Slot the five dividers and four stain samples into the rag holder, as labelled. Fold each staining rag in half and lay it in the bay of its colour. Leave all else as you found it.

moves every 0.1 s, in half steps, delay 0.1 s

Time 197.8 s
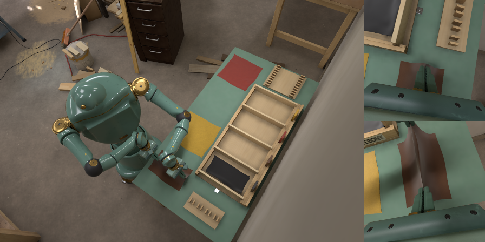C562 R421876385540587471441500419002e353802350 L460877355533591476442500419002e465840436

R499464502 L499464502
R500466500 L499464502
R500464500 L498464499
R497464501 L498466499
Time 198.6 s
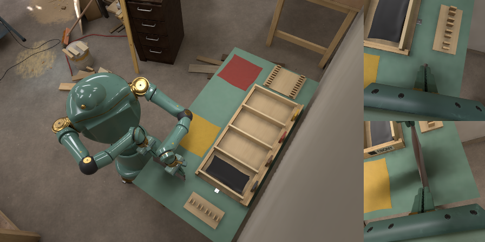C562 R421862385540587471441500419002e351792350 L460863356533591476442500419002e467833434

R500464500 L498464499
R500464500 L500466500
R499466502 L500466500
R499470502 L499468502
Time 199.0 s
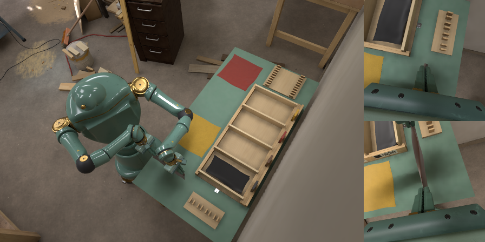C562 R421853385540587471441500419002e350786351 L460854355533591476442500419002e468827432

R499472502 L499472502
R498478499 L499478502
R498484499 L500486500
L498492499
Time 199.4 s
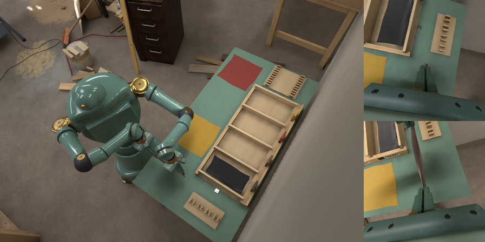C562 R421849385540587471441500419002e349783351 L460850356533591476442500419002e469824431

hold
hold
hold
B500501500
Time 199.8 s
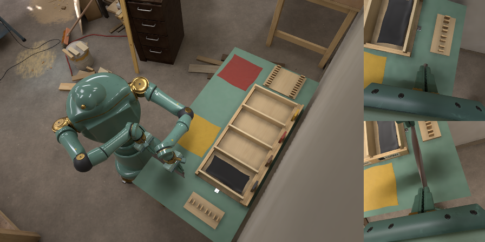C562 R421848385540587471441500419002e349783351 L460850355533591476442500419002e469823431

B500506500
B501514500
B502522500
B502529499
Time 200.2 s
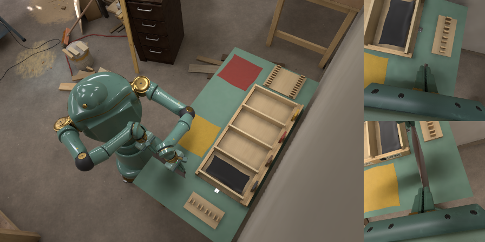C562 R425848387540587471441500419002e354783353 L465850358533591476442500419002e474823434

B503536499
B503542499
B503547499
B504552499
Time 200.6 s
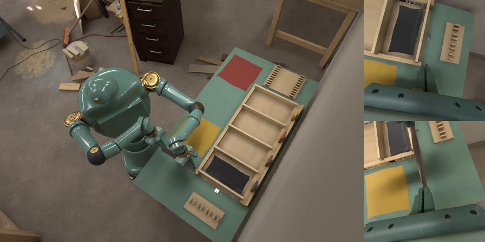C562 R441848395540587471441500419002e369783361 L480850366533591476441500419002e490823441

L501498503 B504556499
B504559499
B505561499
B505562499
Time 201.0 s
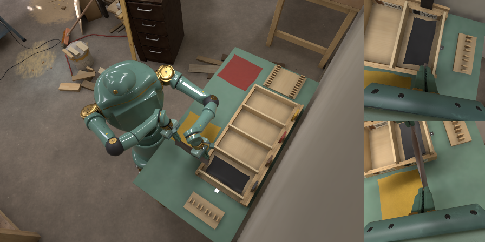C562 R460848405539587471441500419002e385783370 L500850375533591476441500419002e506823450

B504561499
B504560499
B504556499
R498498499 B504553499
